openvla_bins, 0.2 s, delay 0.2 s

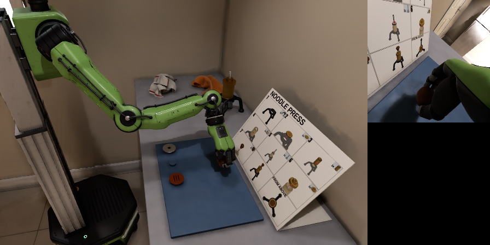R 144 134 881, -1 82 58, 37 54 -75, 36, tips 16 20 124, 24 72 126, 6 71 125, -10 43 56. Base. Camera 701, 0 -81 -58

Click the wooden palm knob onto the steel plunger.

138 99 141 136 106 121 58 128 128 128 128 128 128 128 128 128 128 128 128 128 128 128
